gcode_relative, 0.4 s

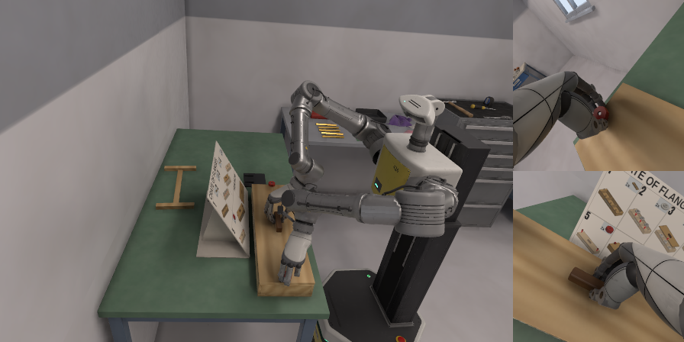R 568 68 82, 1 14 -99, 100 -5 1, 16, tips 16 33 134, 24 65 135, 6 66 135, -11 66 130. L 580 339 84, -1 0 -100, -43 -90 1, 22, tips 16 -32 133, 26 -70 135, 7 -70 135, -11 -46 60. Base. Camera 799 1021 866, -12 -85 -51, -99 10 7

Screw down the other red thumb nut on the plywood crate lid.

T1 G91 G1 X0.0 Y0.0 Z0.0 A0.0 B0.0 C0.0 S0.9
T1 M100 (thumb) 0.0 0.0 -1.0
T2 G91 G1 X-0.4 Y0.5 Z0.0 A0.1 B-0.1 C-4.7 S6.7
